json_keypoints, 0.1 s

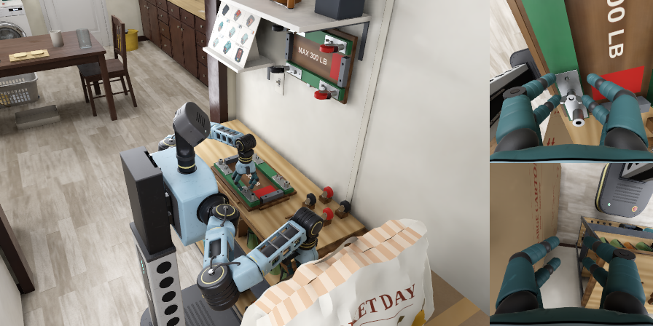R 232 -450 162, 1 0 -100, -16 99 0, 33, tips 19 -25 131, 19 25 131, -19 25 131, -19 -25 131. L 365 124 77, 0 0 -100, 97 -26 0, 43, tips 18 30 131, 19 -30 131, -19 -23 130, -19 23 129. Base. Camera -330 -1045 1129, 42 71 -57, 86 -51 1
{"right": {"points": [230.9, -450.5, 281.7, 235.9, -476.7, 161.7, 227.5, -423.9, 161.7], "thumb": [18.9, -24.7, 131.0], "index": [18.6, 25.0, 131.2], "middle": [-18.6, 25.3, 131.1], "ring": [-18.6, -25.3, 130.7]}, "left": {"points": [365.3, 124.9, 196.5, 395.1, 116.2, 76.4, 334.3, 132.7, 76.7], "thumb": [18.4, 29.6, 131.3], "index": [18.6, -29.5, 130.8], "middle": [-18.6, -23.4, 129.6], "ring": [-18.6, 23.4, 129.5]}, "base": [0.0, 0.0, 0.000]}

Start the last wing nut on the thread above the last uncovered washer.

{"right": {"points": [230.9, -450.5, 281.7, 235.9, -476.8, 161.7, 227.5, -424.0, 161.7], "thumb": [18.9, -25.2, 130.9], "index": [18.6, 25.5, 131.1], "middle": [-18.6, 25.4, 131.0], "ring": [-18.6, -25.4, 130.7]}, "left": {"points": [365.3, 124.7, 201.0, 395.1, 116.0, 80.9, 334.4, 132.4, 81.1], "thumb": [18.4, 29.7, 131.2], "index": [18.6, -29.7, 130.8], "middle": [-18.6, -19.5, 128.4], "ring": [-18.6, 19.5, 128.3]}, "base": [0.1, 0.0, 0.000]}
